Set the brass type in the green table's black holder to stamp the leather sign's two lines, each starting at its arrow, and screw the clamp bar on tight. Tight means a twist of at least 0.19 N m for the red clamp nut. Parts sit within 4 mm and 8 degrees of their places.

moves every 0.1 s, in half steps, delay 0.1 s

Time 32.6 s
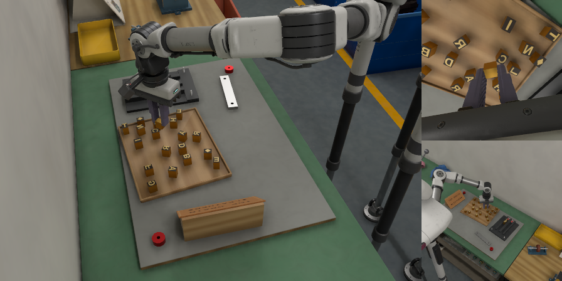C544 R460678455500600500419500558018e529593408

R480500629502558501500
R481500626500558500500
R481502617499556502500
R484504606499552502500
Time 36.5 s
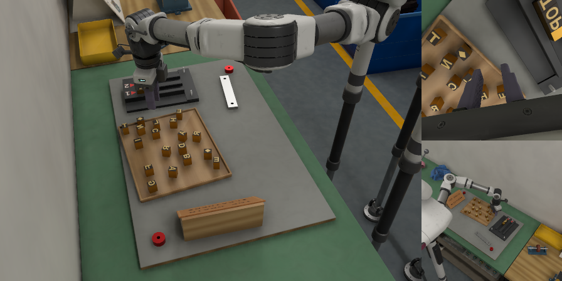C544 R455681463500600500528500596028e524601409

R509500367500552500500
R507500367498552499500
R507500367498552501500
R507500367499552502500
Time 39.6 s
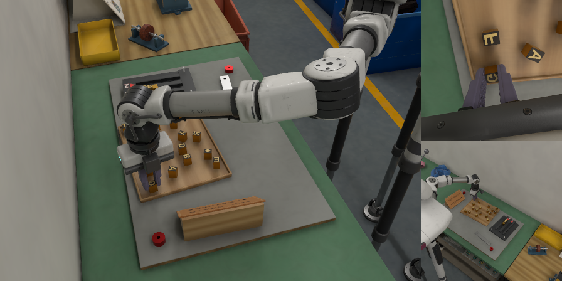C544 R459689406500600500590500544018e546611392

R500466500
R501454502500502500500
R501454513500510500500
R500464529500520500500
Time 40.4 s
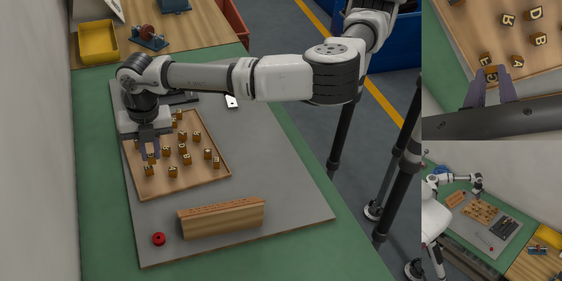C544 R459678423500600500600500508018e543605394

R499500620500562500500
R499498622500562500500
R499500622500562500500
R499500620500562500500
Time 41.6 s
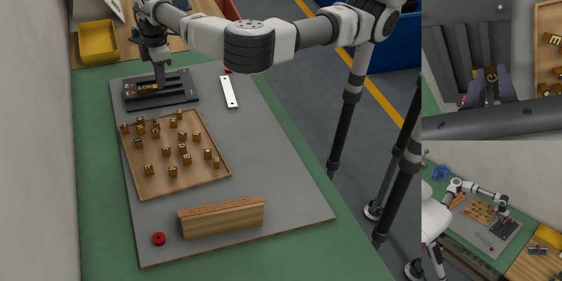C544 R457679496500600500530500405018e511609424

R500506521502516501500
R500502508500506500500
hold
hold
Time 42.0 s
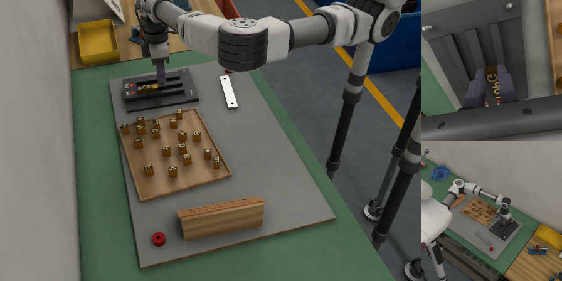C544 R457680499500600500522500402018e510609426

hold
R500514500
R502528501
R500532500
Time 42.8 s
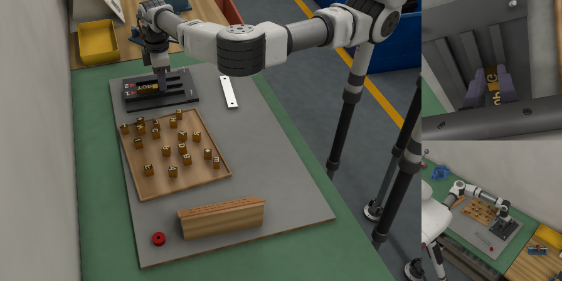C544 R457687499500600500522500403018e509613426

hold
hold
R500504500500500500510
hold
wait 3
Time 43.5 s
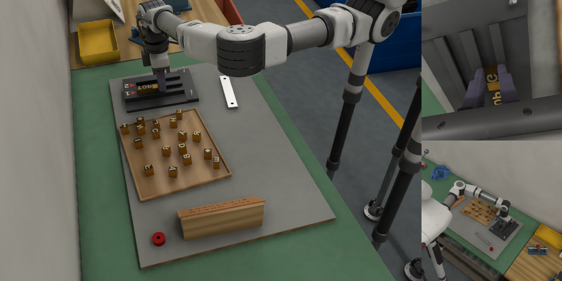C544 R457688499500600500522500403028e509614427

hold
R500496500
R500490500
R501480498
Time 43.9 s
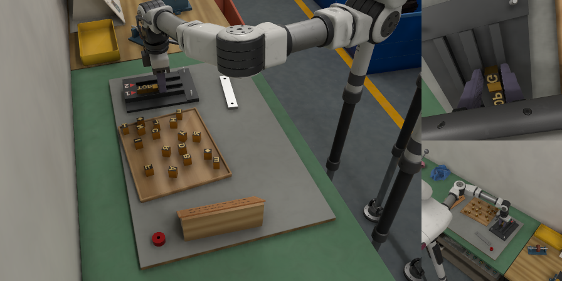C544 R457687499500600500522500403028e509613426

R501470496500498500500
R508470488501490498500
R515480471501478498500
R525490447500466500500
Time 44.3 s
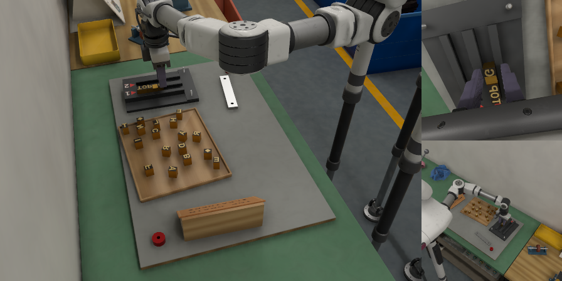C544 R458682495500600500530500405028e511610423

R539496422500454500500
R549500402500446500500
R553502393501442498500
R556502391501442498500
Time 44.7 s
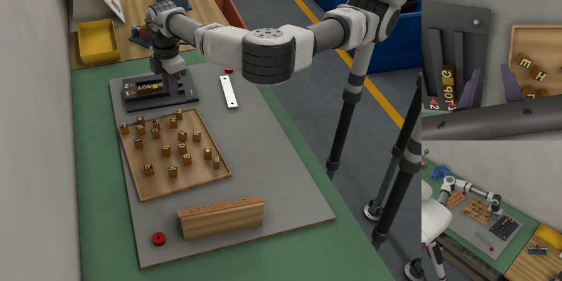C544 R468681476500600500564501423028e525607407

R556500389501442498500
R553502393498444499500
R549506402498444499500
R539510422501452498500
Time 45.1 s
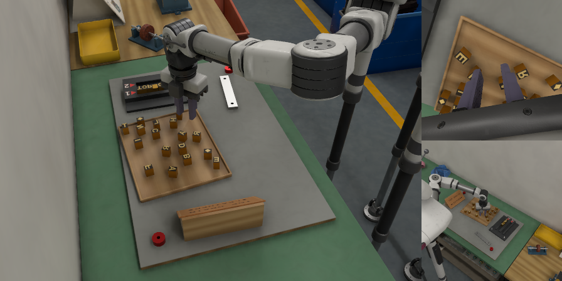C544 R480682454499600500590500456028e545604393

R526510445501464498500
R515508469500478500500
R506506487500490500500
hold
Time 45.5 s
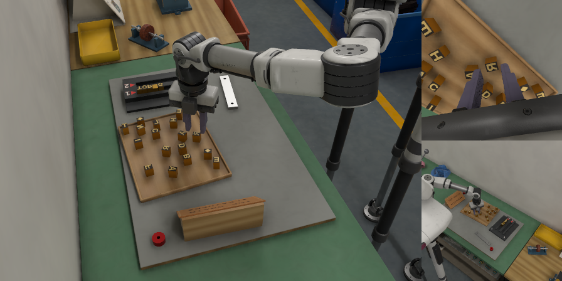C544 R484683446500600500597500474028e552604390

R500500500
hold
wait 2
R498514499
R498526499500500500496
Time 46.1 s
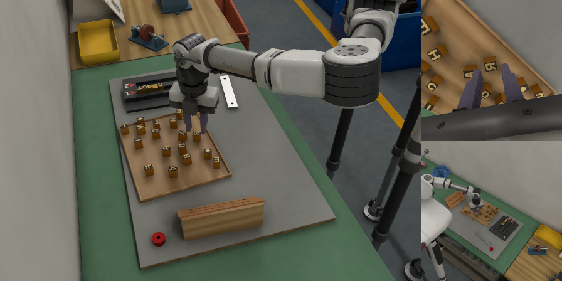C544 R484683445500600500597500474028e552604390

R498528499
R500522500
R500514500
hold
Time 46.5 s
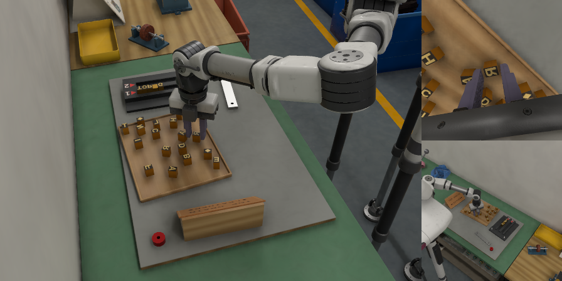C544 R484689445500600500597500474024e551607390

hold
R500498500500500500476
hold
R500500500
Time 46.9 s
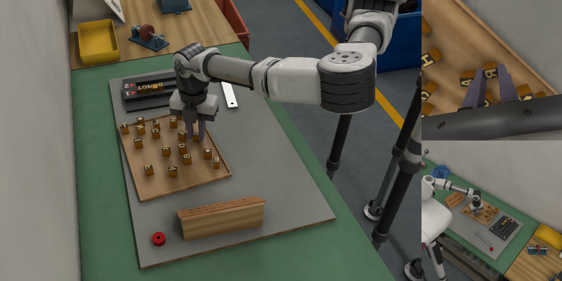C544 R484689445500600500597500474019e551607390

hold
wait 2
R500492500
R500482500
R500466500e504488501
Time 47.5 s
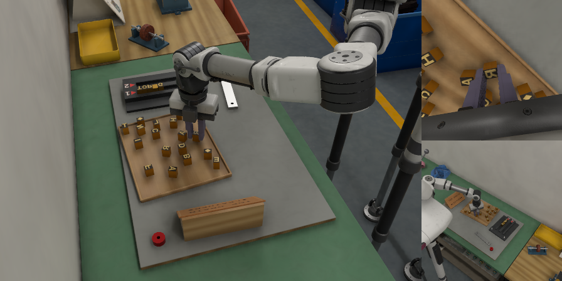C544 R484687445500600501597500474018e551606390

R499452502498498499500e506480500
R497454510500486500500
R492466523500470500500
R481482545500444500500
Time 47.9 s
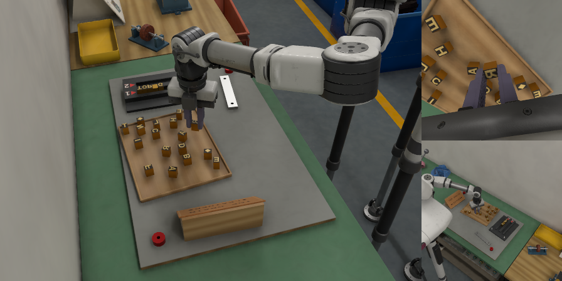C544 R483679448500600500599500485018e550602391

R473492567500422500500
R466500584501410498500
R461500593502404499500
R460500597502402501500
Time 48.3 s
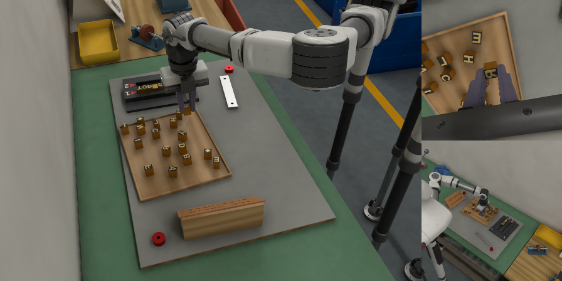C544 R476678464501600500589499546018e535600400

R461500599500402500500
R461498601500402500500
R459500599500402500500
R462502589502404501500
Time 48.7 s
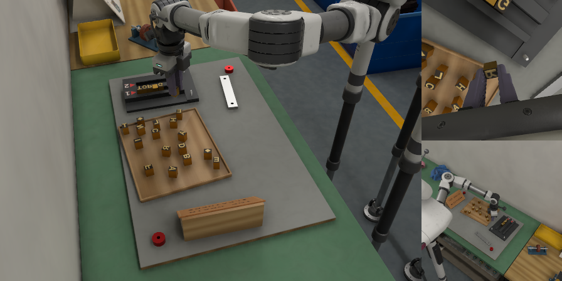C544 R467678486501600500536500593018e519598416

R467506578502410501500
R477508558500428500500
R485508539500448500500
R493506519500472500500
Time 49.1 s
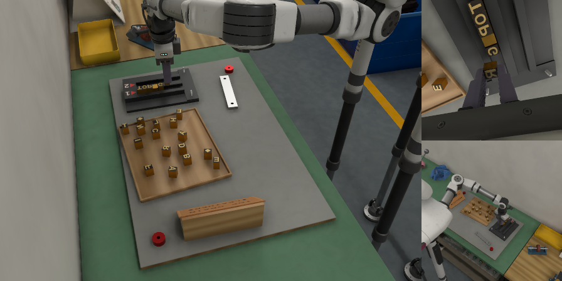C544 R461680499500600500482500598018e511598427

R498502506500490500500
hold
hold
R500514500
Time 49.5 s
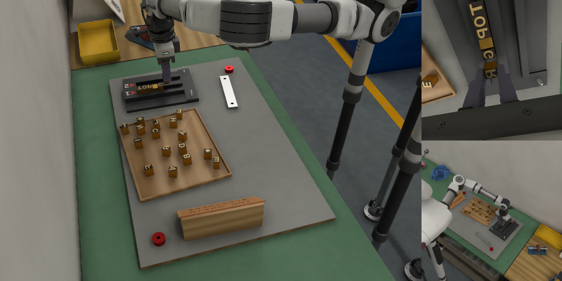C544 R461680500500600500478500598018e511598428

R498528499
R498532499
R498526499
R498520499
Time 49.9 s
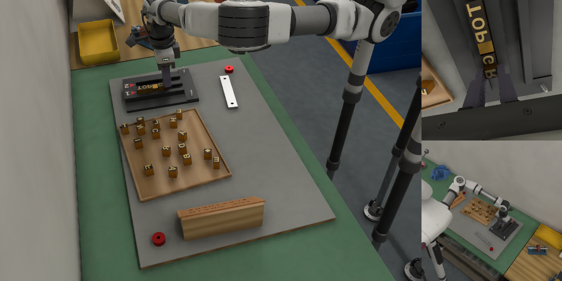C544 R461686500501600500478500598018e510601429

R496512499
R497506497
hold
hold
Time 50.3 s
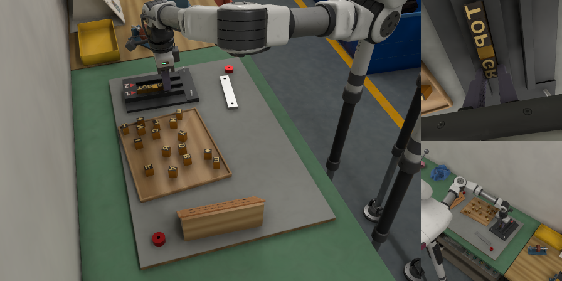C544 R460688499500600500478500598018e509602429

hold
hold
R500502500500500500510
hold
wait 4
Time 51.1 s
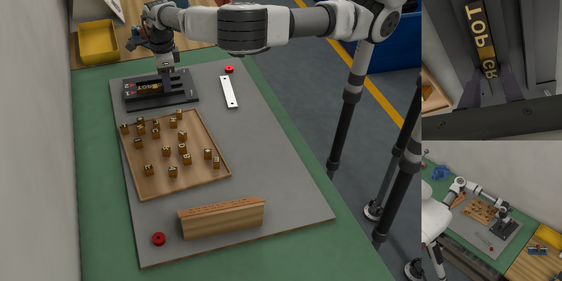C544 R460688499500600500478500598028e509602429

R500498500
R500494500
R500486500
R501476498
R502468494500506500500
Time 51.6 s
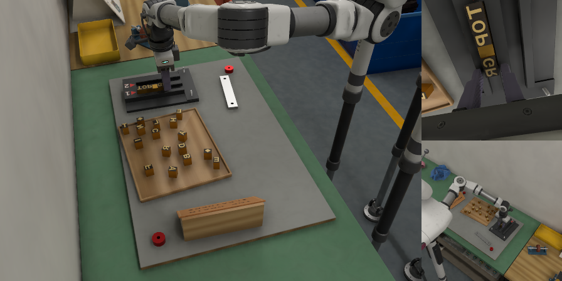C544 R460685499500600500478500598028e510600428

R504474485500526500500
R509486469500550500500
R513494446499572502500
R518498428499590502500
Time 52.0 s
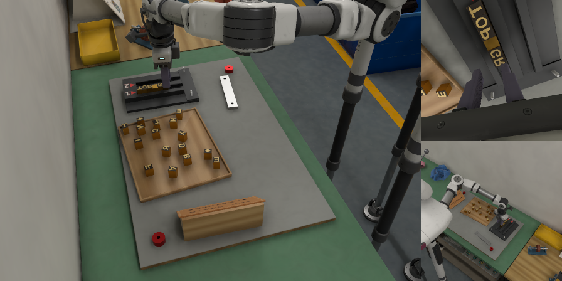C544 R462681492500600500512500599028e514599422

R522500417500598500500
R523502411500600500500
R524500409500600500500
R524500409498602499500
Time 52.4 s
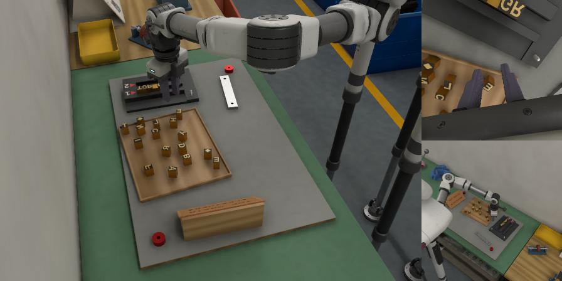C544 R467681474500600501575500566028e526601408

R524500409498602501500
R523502411499600502500
R522504417500598500500
R519508426498594499500
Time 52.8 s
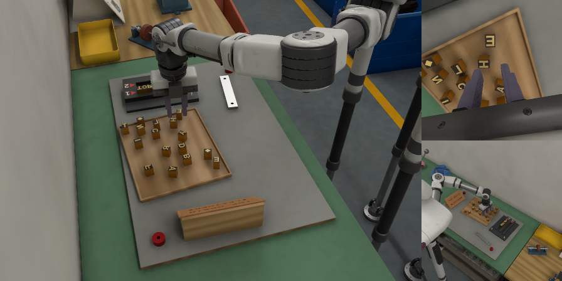C544 R472681455500600501600500498028e539603397

R513510446498576499500
R508512465498552499500
R504508485500528500500
R502504494500512500500
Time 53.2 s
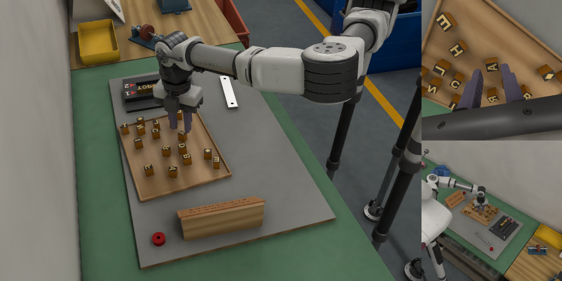C544 R474683447500600500591500458028e545605393

hold
hold
hold
R498512499
R498524501500502500496
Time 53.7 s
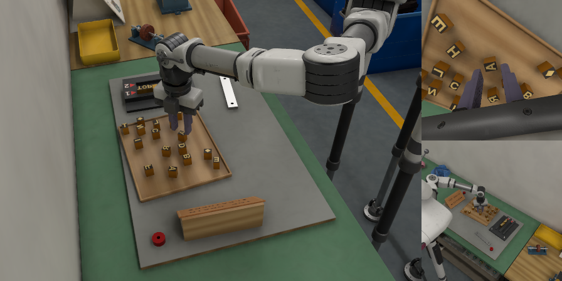C544 R474684446500600500590500456028e544606393

R498528501
R500522500
R500514500
R500504500
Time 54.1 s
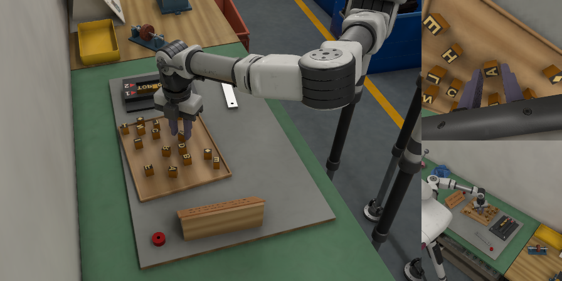C544 R474689446500600500590500455024e544608393

hold
R500498500500500500476
R500500500
hold
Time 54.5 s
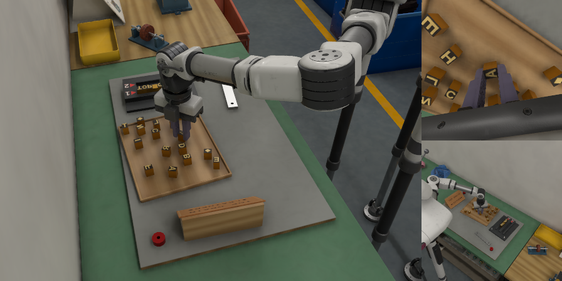C544 R474689447500600500590500456018e544608393

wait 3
R500492500
R500482500
R500466500
R501454502500496500500
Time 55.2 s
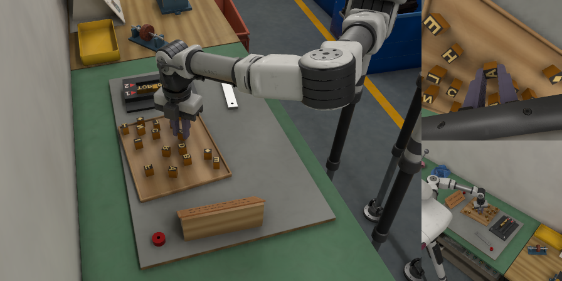C544 R474686446500600500590500455018e544606393

R499454510500484500500
R496466522500466500500
R491482545501438498500
R490494566501416498500
